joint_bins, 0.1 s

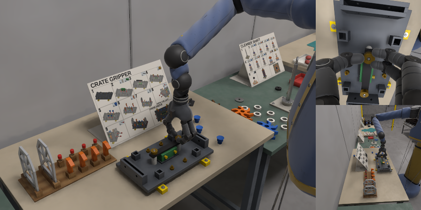R joints 79 54 -108 122 -71 -19 3, 552 -290 94, 0 0 -100, -89 46 0, 14, tips 0 -20 158, 15 17 160, -15 16 160. Torso joints 918. Base. Camera 273 826 919, 27 -82 -50, -95 -32 1

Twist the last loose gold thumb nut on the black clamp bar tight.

126 128 131 128 126 128 165 1 128 128 128 128 128 128 128 128 128 128 128 128 128
